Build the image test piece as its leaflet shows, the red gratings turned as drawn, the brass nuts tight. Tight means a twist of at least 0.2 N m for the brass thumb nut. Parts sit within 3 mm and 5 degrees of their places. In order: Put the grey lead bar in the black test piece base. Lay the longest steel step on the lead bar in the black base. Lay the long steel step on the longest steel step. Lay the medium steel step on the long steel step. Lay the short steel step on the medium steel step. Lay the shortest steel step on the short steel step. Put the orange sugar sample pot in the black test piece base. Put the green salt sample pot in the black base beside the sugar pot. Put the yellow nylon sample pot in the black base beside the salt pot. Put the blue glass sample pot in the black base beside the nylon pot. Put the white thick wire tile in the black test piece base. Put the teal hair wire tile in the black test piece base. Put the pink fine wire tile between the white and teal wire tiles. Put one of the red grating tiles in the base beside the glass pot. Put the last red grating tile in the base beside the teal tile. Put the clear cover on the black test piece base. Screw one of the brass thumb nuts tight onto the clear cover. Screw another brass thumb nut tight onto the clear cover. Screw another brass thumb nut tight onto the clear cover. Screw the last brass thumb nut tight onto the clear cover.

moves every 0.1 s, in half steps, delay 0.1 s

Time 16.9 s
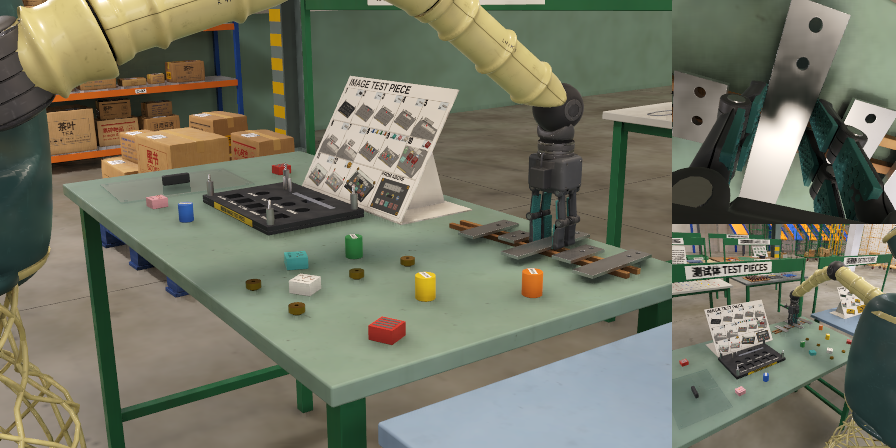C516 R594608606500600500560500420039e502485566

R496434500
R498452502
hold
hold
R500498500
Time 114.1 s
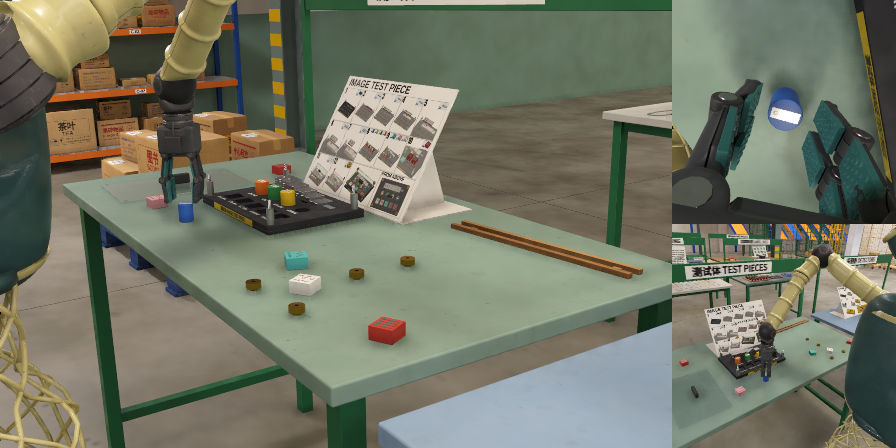C516 R414602675500600500599500489048e463460604

R500524500e507520508
R500510498e502508504
R500502498500498500500e498500502
hold
R500500500500500500460
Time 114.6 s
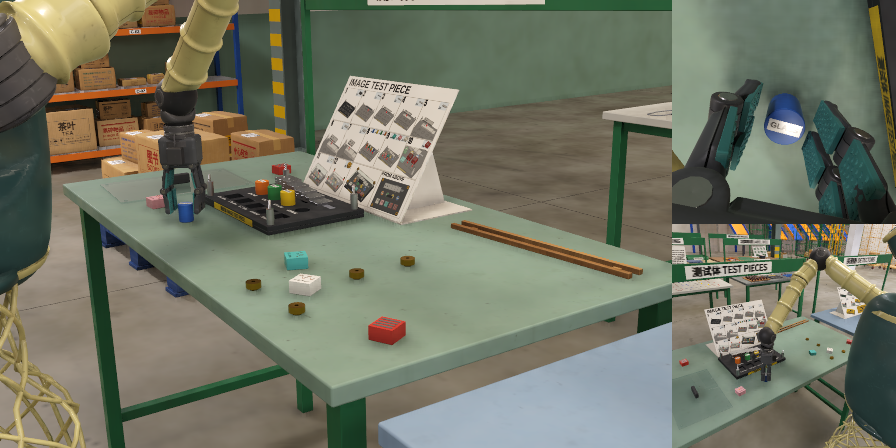C516 R414606675500600500599500490048e463464606

R500500500500500500460
R500500500500500500460
R500500500500500500466
hold
hold
R500498500
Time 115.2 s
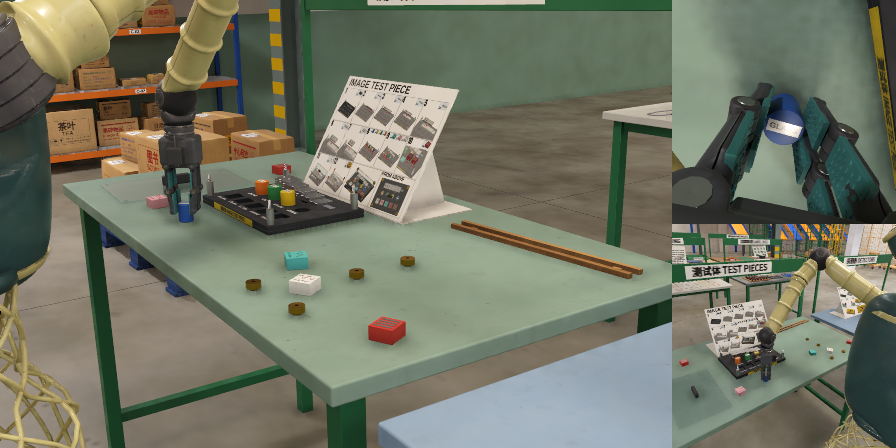C516 R414606675500600500599500490029e463464606

R500486500
R498470500
R498450500
R500440500e508472471
R500460500
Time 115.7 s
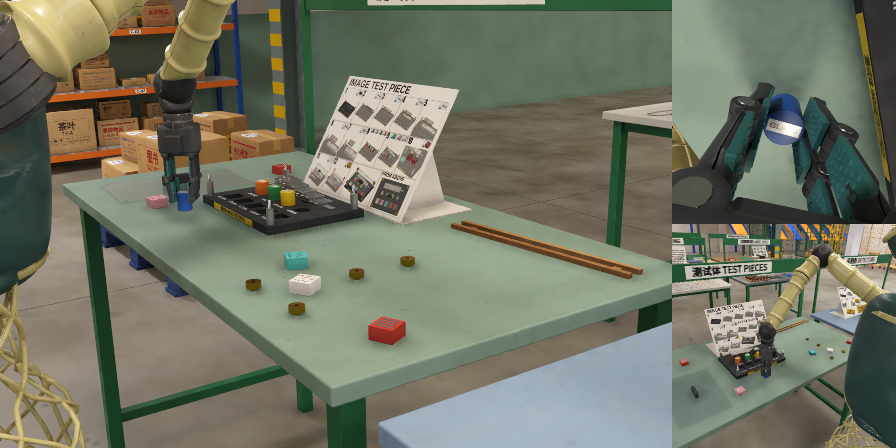C516 R414600675500600500599500490029e463460604

hold
hold
hold
R512490499500504500500
R530482498500512500500
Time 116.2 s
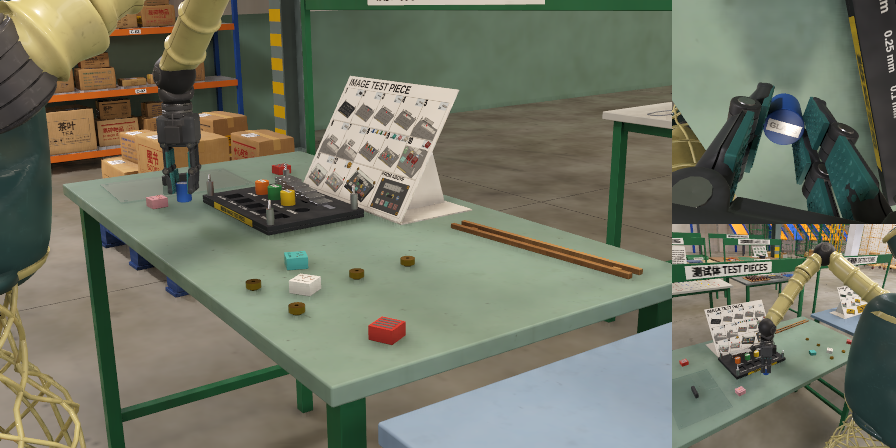C516 R414595675500600500599500489029e464458601

R560482497500522500500
R588488495500534500500e533494459
R606492496500544500500e539496455
R614496495500550500500e533496459
R616498495500554498500e527496464
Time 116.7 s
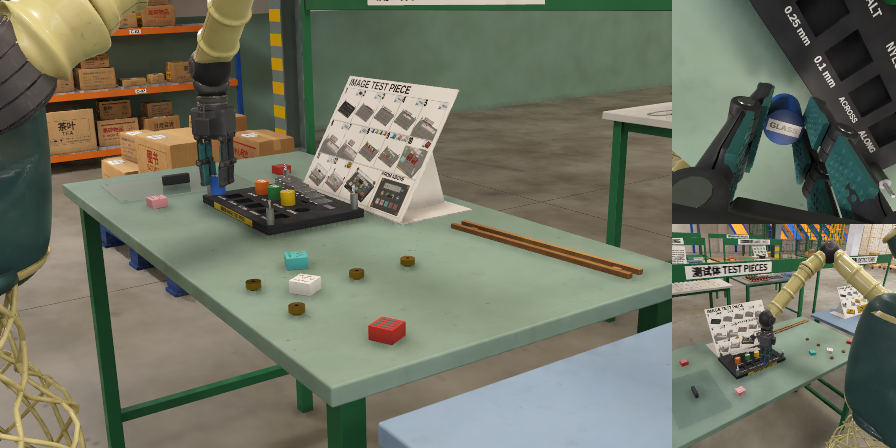C516 R436592674499600500592501460029e471456592

R614500495500556498500e523496466
R614500495500554498500e524502470
R612502495500550498500e524506474
R606514496500542498500e525514480
R592524495500532498500
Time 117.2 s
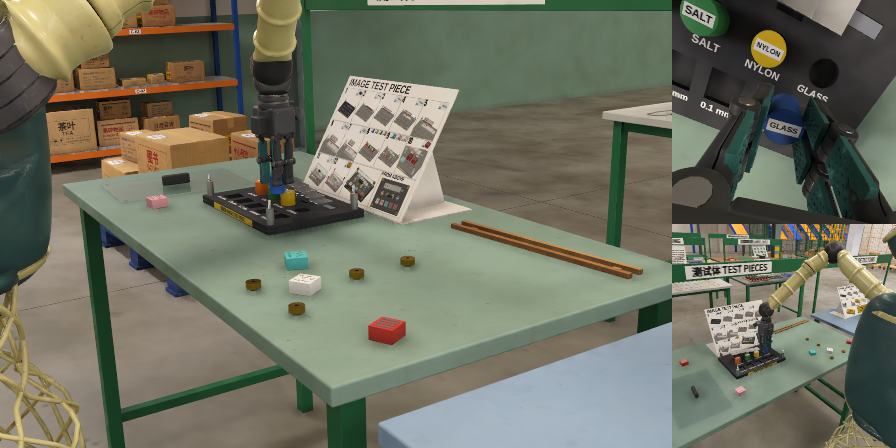C516 R468592673500600500561500421029e479457583

R554532498500516498500
R518532501
R500520500
hold
hold
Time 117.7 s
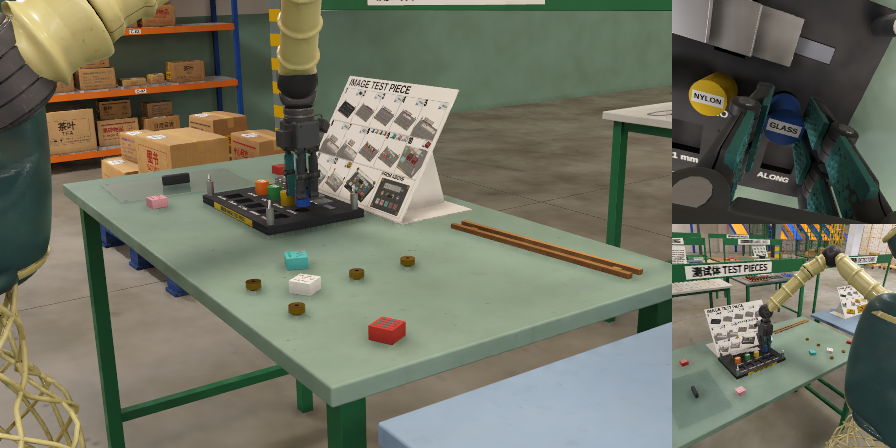C516 R478599672501600500552499415029e482462583

hold
R496504500
R496510500500498502500
R498510500
R500508500
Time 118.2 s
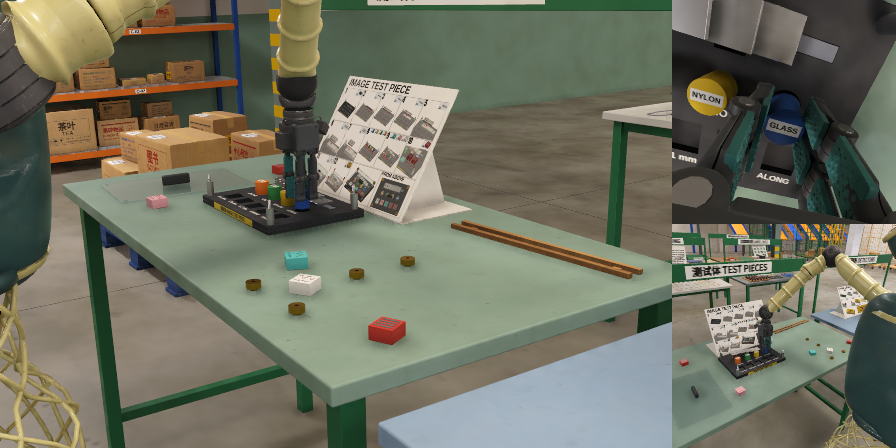C516 R477601672500600500553500415029e482463583

R500506500
R498506500
R498510500
R498514500
hold
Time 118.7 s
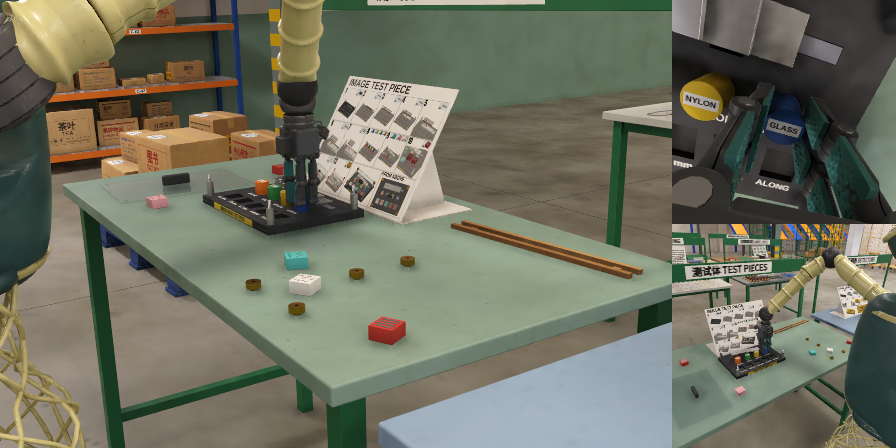C516 R477603672500600500553500415029e483464584

R500502500
hold
hold
R500500500500500500514
R498500500500500500513
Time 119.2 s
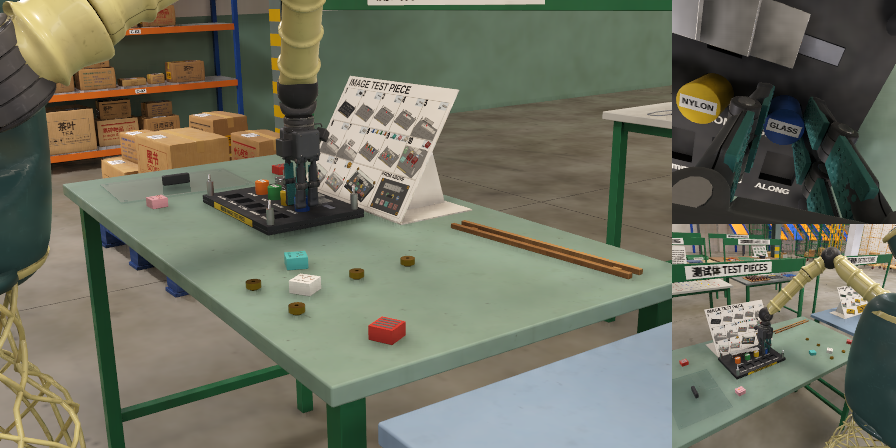C516 R477604672500600500553500415029e483465585

hold
hold
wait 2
R500480500e501492490
R502460494e502478476
R503448462500496500500e504460454
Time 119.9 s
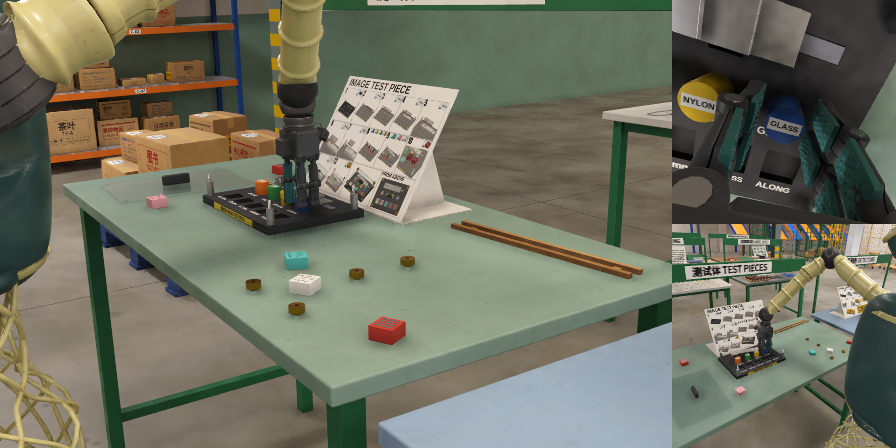C516 R477603672500600500553500415042e483464584

R502450426500492500512e510450429
R504468397500490500500e517454414
R506490377500486500500e521462408
R508502371498482500500e521468406
R506502369498480500500e520474402
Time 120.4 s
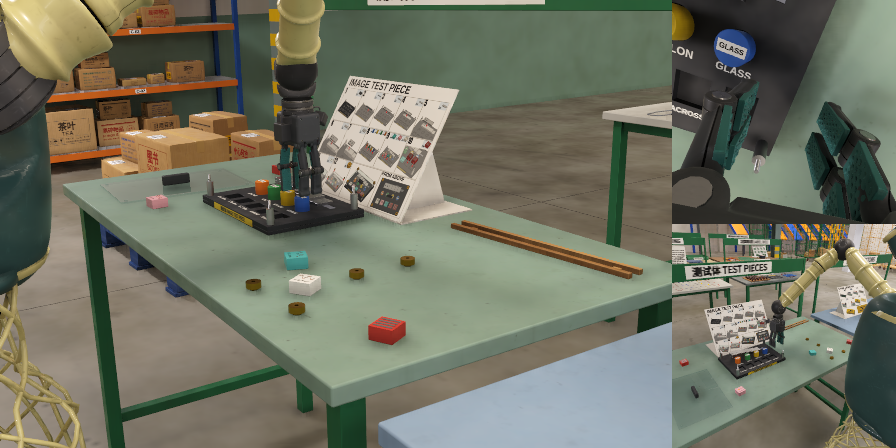C516 R478593651500600501560500420054e486452565

R506502369498480500500e518478400
R506502369498480500500e514480397
R506502367498478500500e512484393
R506502369498478500500e509488389
R506502369498478500500e505492387
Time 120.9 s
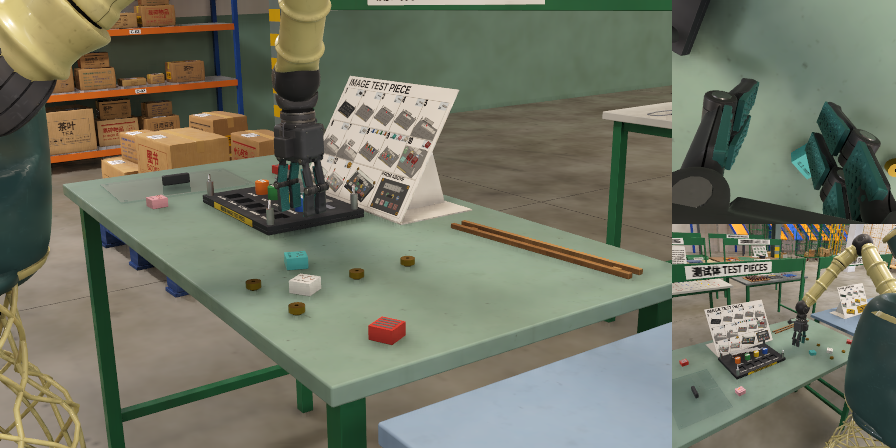C516 R480594618500600501573500431054e490446536

R506504367498480500500e499494382
R506502369498480500500e494498378
R508504369496482500500e488502377
R508508373496486500500e485506381
R505516385498488500500e484510397
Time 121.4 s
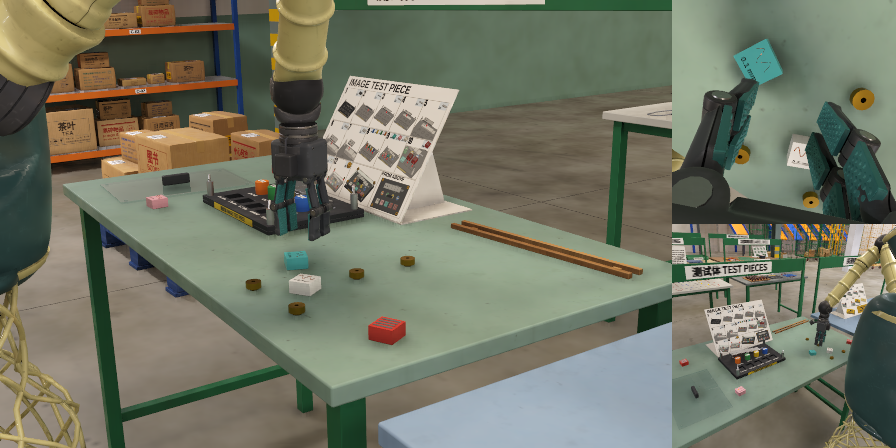C516 R482594579500600501586501449054e489445502

R502526426498492498500e496512446
R501532468
R502524494496500500500
hold
hold
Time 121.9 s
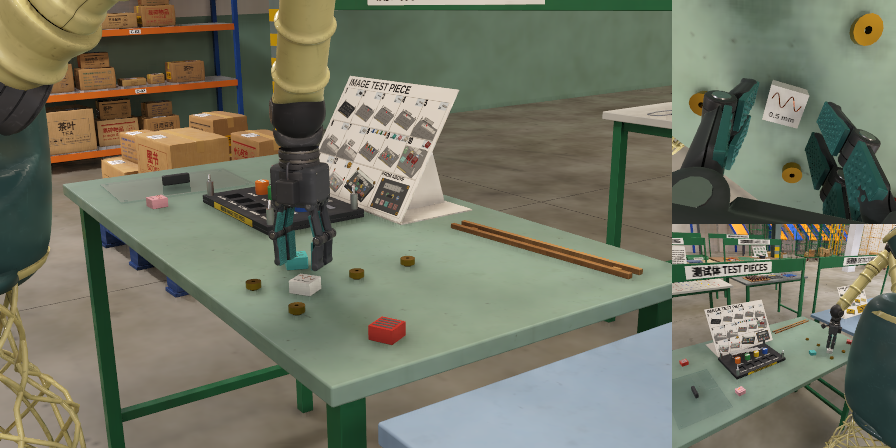C516 R482601562499600501589501454054e489448488

R500498498
hold
R500506502
R500516500
R500528498
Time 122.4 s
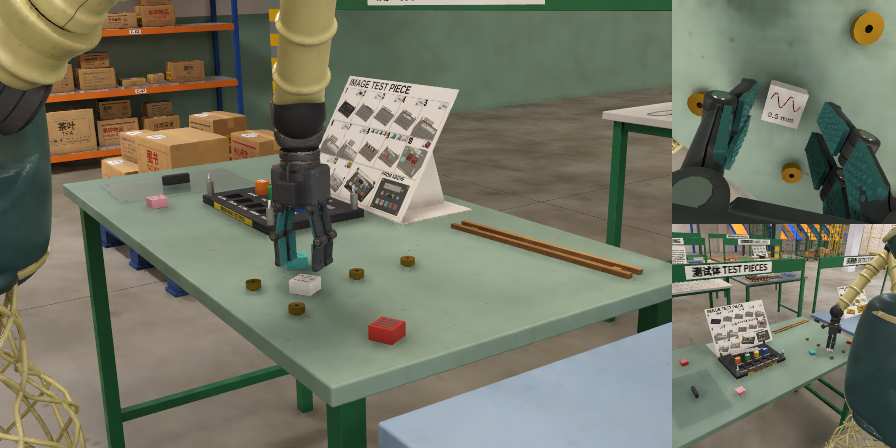C516 R482601562500600500589500454054e489448489

R500534498500498500500e519522517
R498528500e517520513
R498520500e511514509
Re504508506
hold
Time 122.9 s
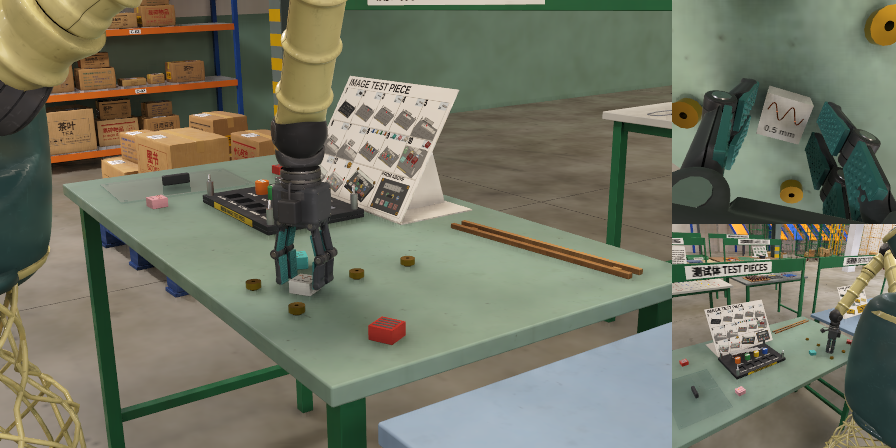C516 R482609562499600500589500455054e494453493

R500498502500500498460
R500500500500500500460
R498500500500500500460
R498500500500500500462
hold
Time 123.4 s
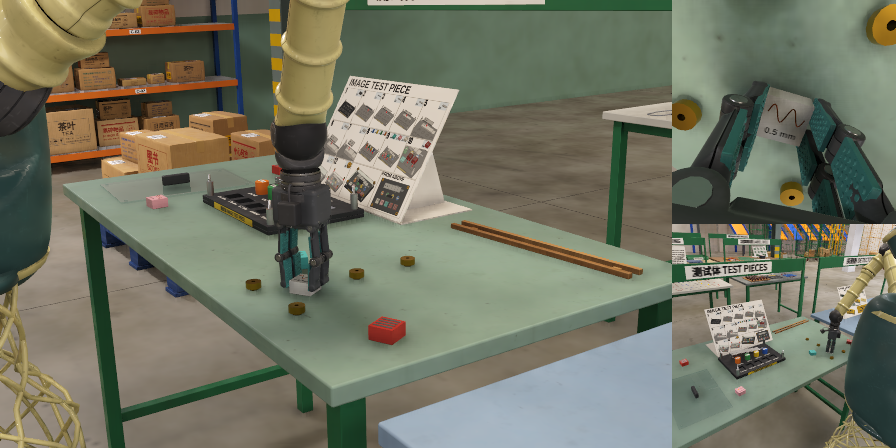C516 R482609562500600500589500454037e494453493

hold
R500496500
R500486500
R500470500
R498452500e474472472
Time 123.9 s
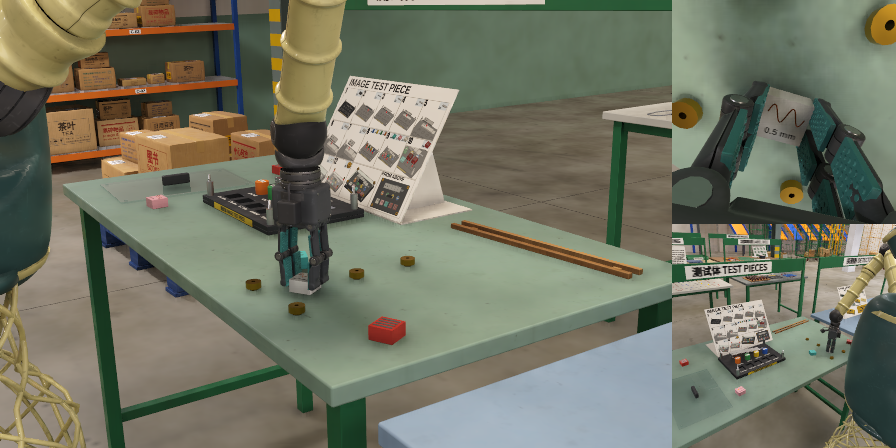C516 R482608562500600500589500455037e493452493

R498442502e467468464
R498460500e478480478
R500486500
hold
hold
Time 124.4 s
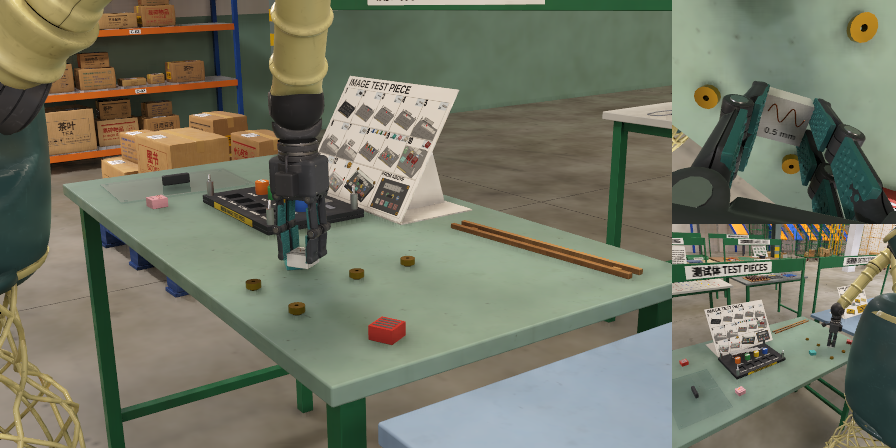C516 R482597561500600500589500455037e487446487

R498480504500502500500
R495458512500504500500
R485442543500506500500e479470512
R474440578500508500500e486466547
R466460607500510500500e500470596
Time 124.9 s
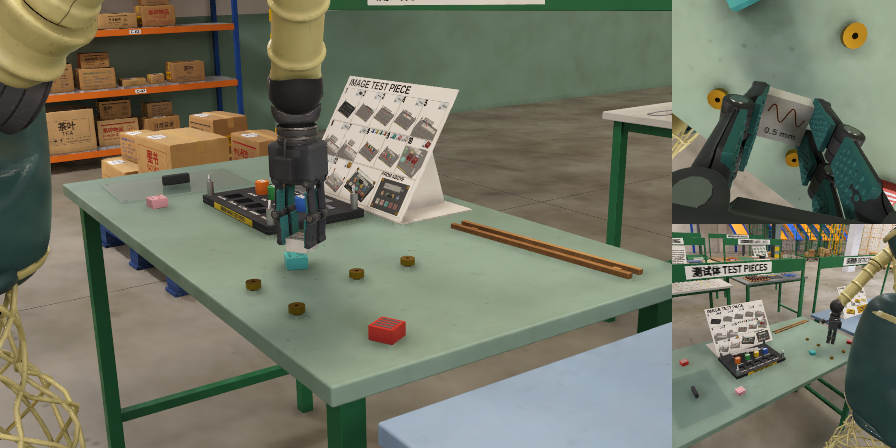C516 R481590566500600500588500452037e484442487

R462486623500510500500e510480628
R460500630500512500500e509490642
R460504628502514502500e503496636
R458504626504514502500e496500631
R458506628504514502500e492506629
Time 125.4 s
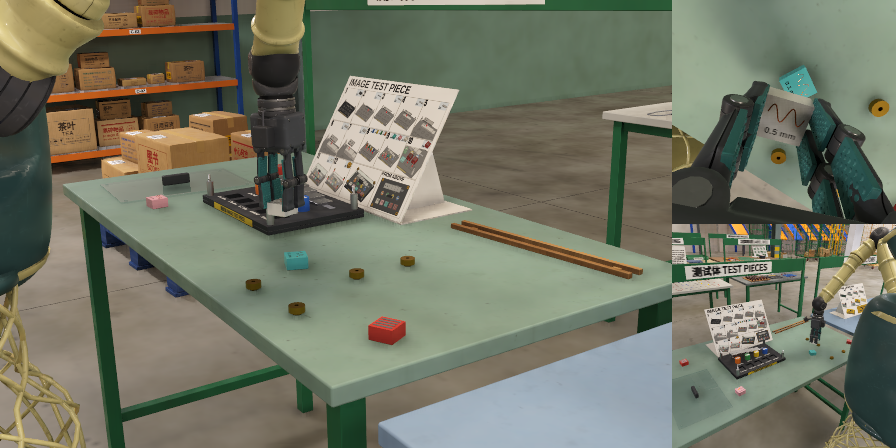C516 R471585598500600499582499443037e484436521

R458506628502514500500e486510624
R460506628502514500500e481514618
R460506628502514502500e479518612
R458506628502516502500e476522608
R458506628502516500500e472524605
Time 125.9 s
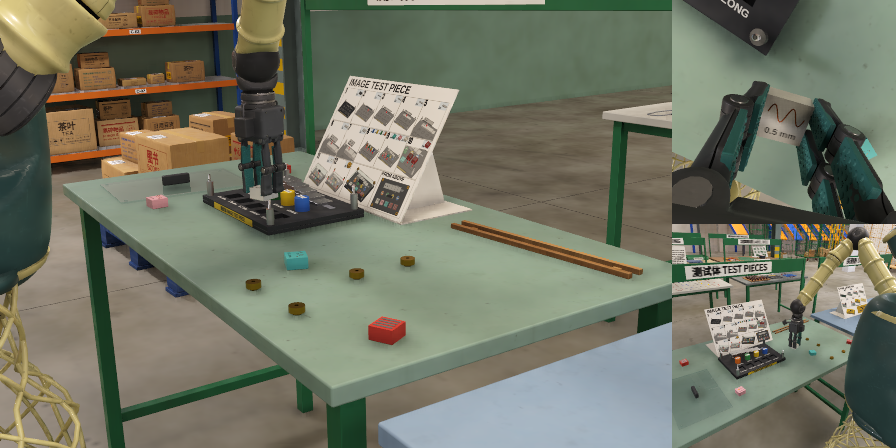C516 R460586632500600499573499432037e479439556

R460504628502514500500e468526601
R460504630502514500500e465530597
R460506628504514500500e465534593
R460506628504514500500e463538591
R460506628502514500500e461542589
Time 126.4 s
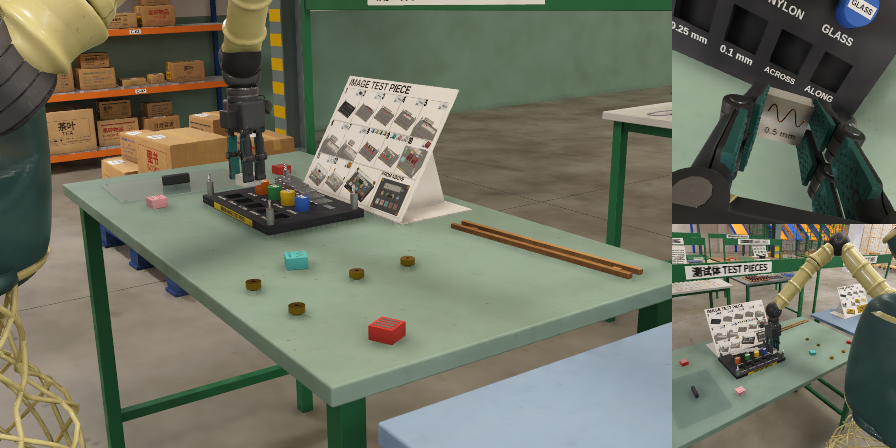C516 R449587667500600499563499422037e470447584

R460508628502512500500e457548590
R462514623502512500500e455552586
R465534613502510500500e459564586
R471556595502508500500e464570577
R484560555e478556552
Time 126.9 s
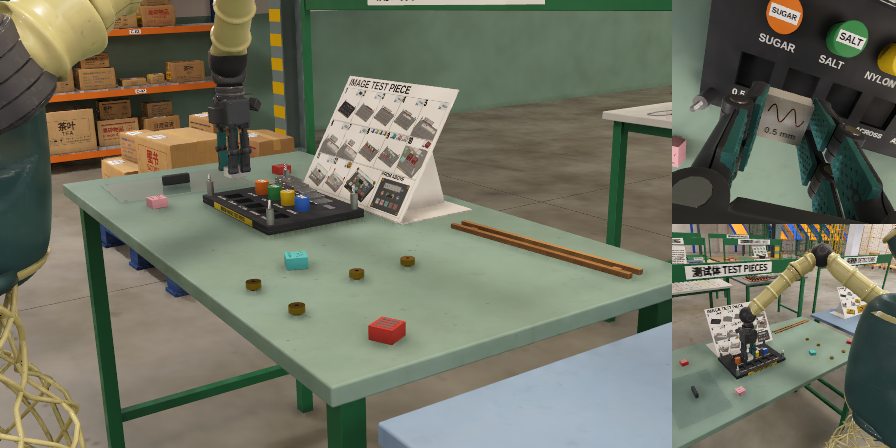C516 R438591701500600499554499416037e458461608

R495548518e492532525
R502524500e502514506
hold
hold
R500502500
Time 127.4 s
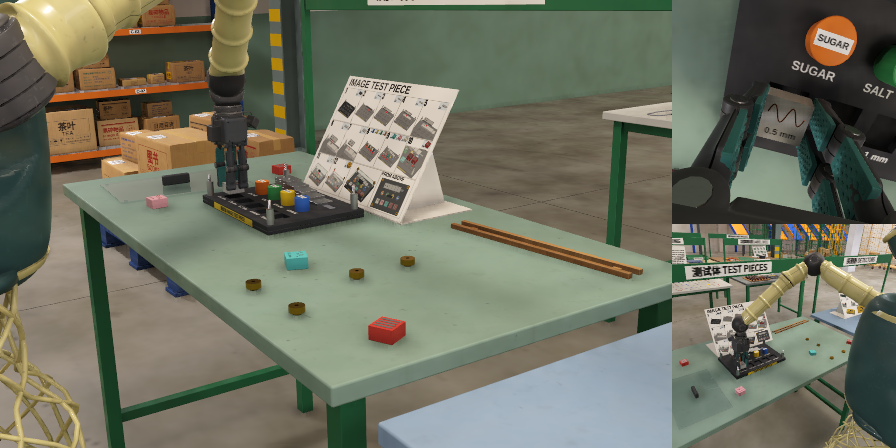C516 R436601708500600500552500415037e456470616

hold
hold
hold
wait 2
R500504500
R502510502
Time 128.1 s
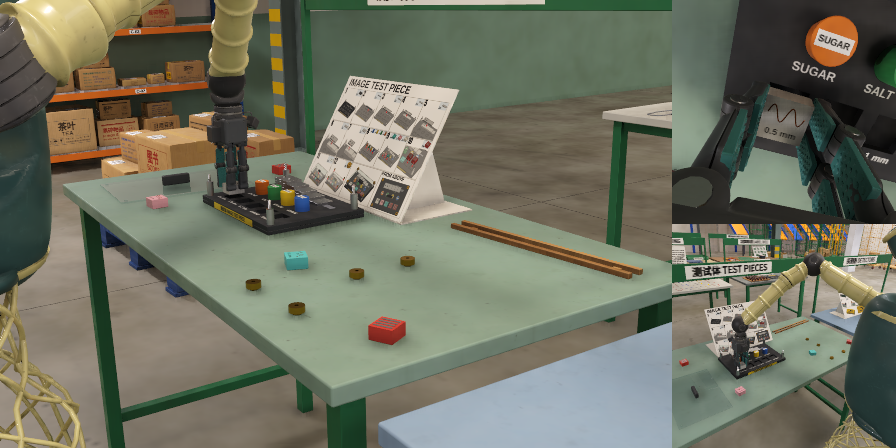C516 R436601708500600500552500415037e456470616

R500510502
R500508500
R500506498
R500508500
R500512500
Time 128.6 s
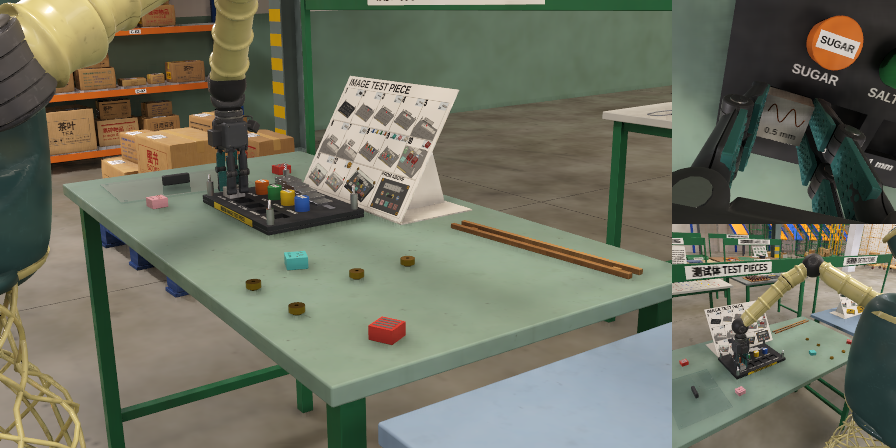C516 R436604708500600500552500415037e456472616

R500514500
hold
hold
R500502500
hold
R500502500500500500514
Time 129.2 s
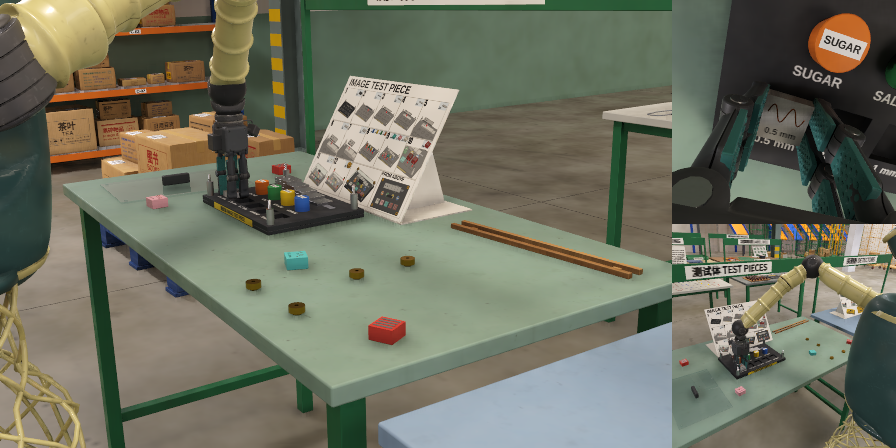C516 R436606708500600500552500415037e455473617

R500502500500500500510
hold
hold
hold
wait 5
R498478500
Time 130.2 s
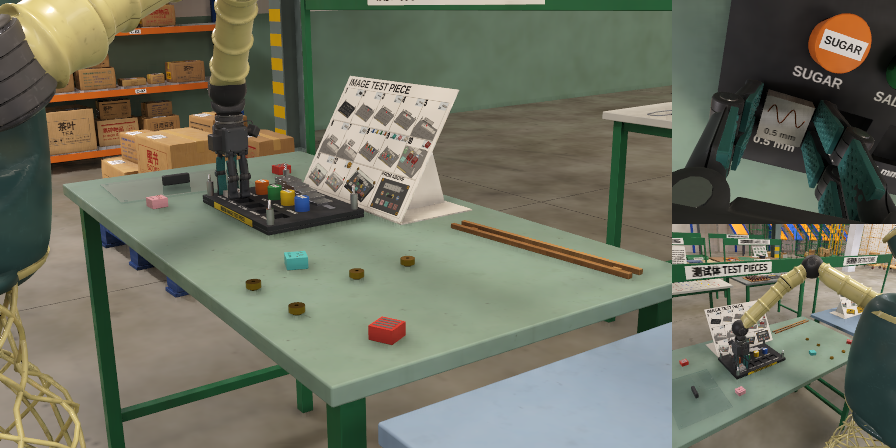C516 R437606708500600500552500415047e455473617

R502456496e503472484
R511438467500504498500e513448461
R523434434500506500507
R535448405500508500500
R543474384500508500500e534434421
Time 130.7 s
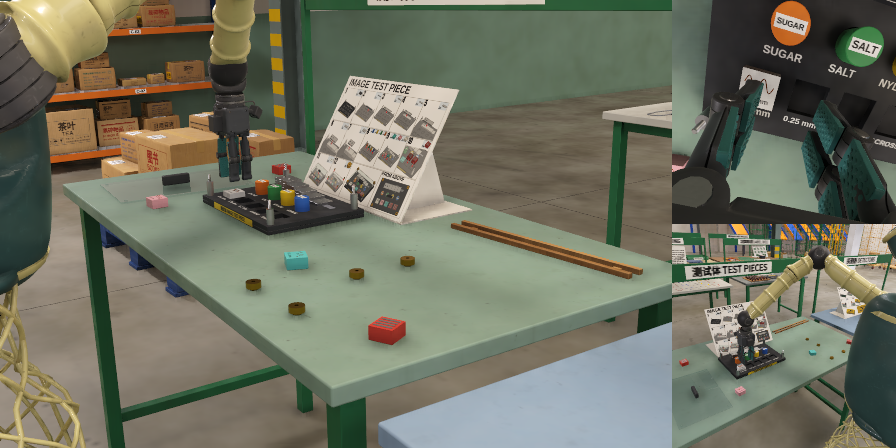C516 R440593699500600501550500413050e458462609

R544488376500510500500e538442417
R544492374498512502500e534448417
R546494374498514502500e528452420
R546494374498514500500e526454418
R544494374498512500500e522456418
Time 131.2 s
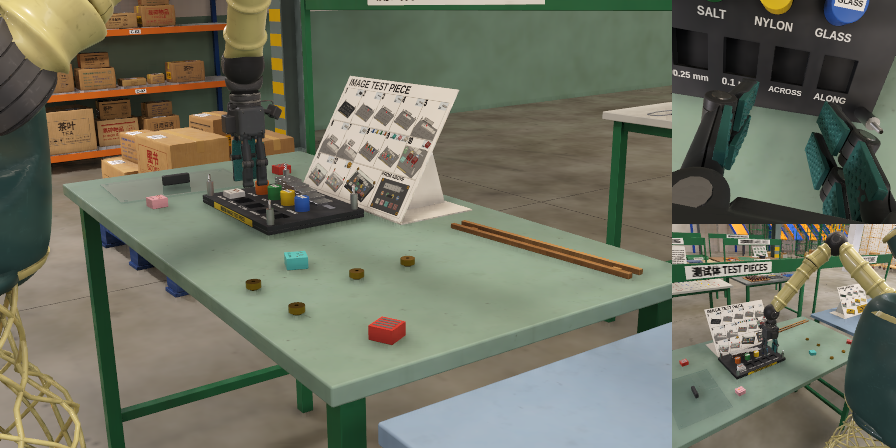C516 R452590665500600501540501408054e466445587

R544496374498512500500e520460416
R546494374498514500500e517464414
R546494372498514500500e515466413
R544494374498514500500e511468413
R544494374498512500500e511472411
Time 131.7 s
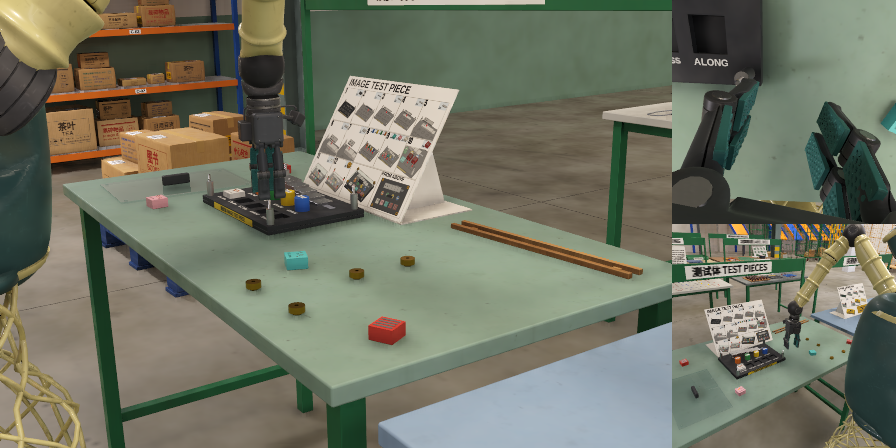C516 R464589630500600501528501404054e471434563

R546496374498512500500e509476409
R545504378498510500500e510484417
R540530391496510498500e512498449
R533554409496508498500e513512491
R520558448
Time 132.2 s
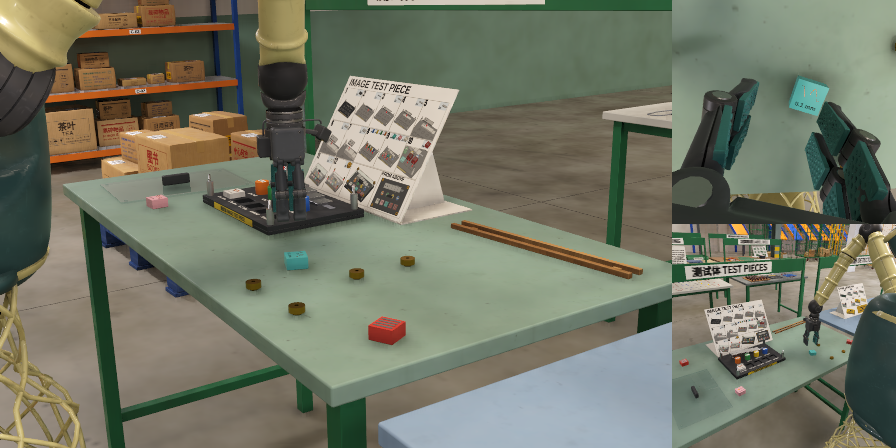C516 R475592598500600501518501402054e474429540

R507548483
R500526498
hold
R500500500
hold
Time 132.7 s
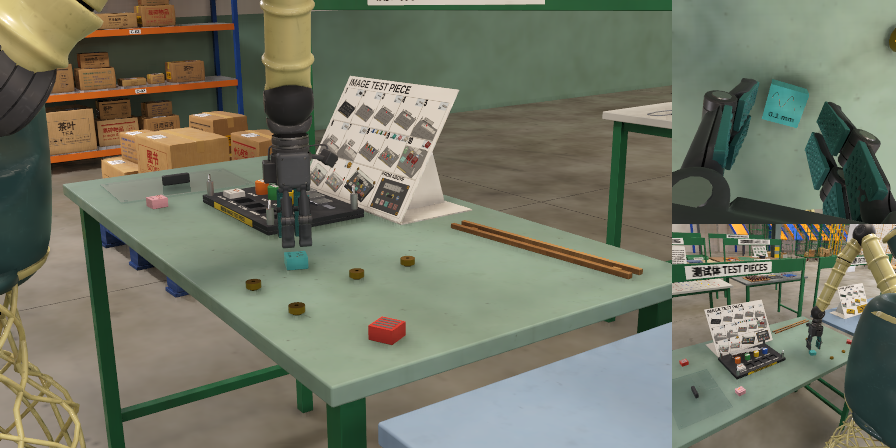C516 R477600594500600500517500402054e476432547

hold
hold
hold
hold
hold
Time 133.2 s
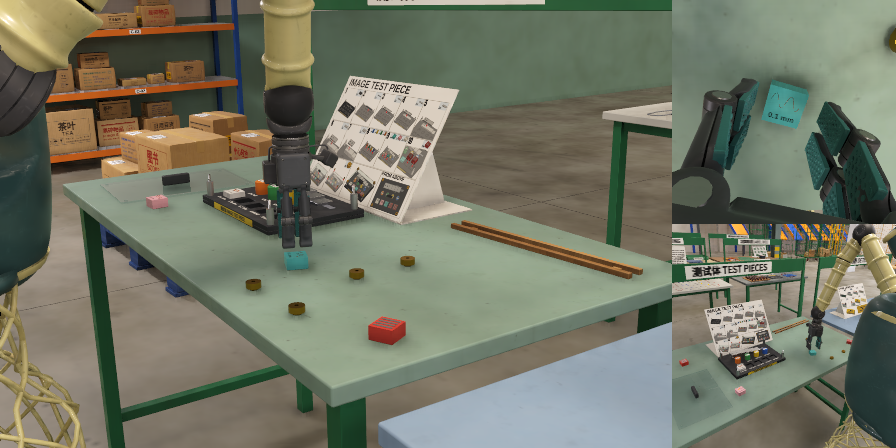C516 R477601594500600500517500402054e476432547

R500506502
R498514500
R498526500
R500534500
R500532500
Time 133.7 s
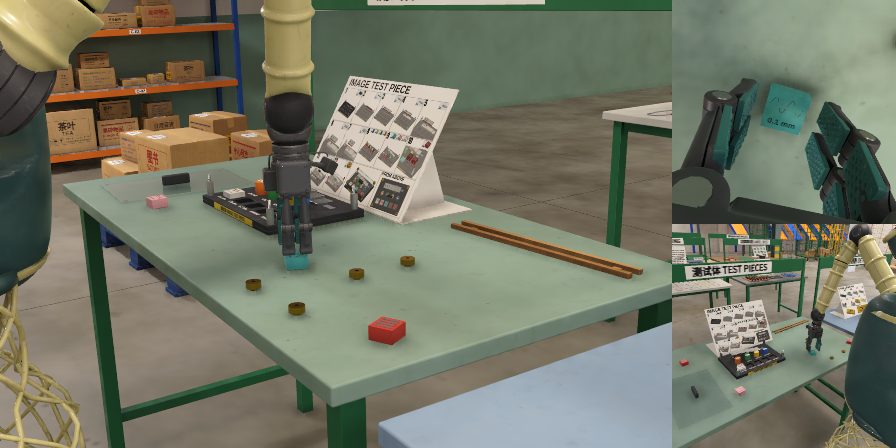C516 R477605594500600500518500402054e476434552

R500520500e506512520
Re506506504
hold
hold
R498500502500500500460
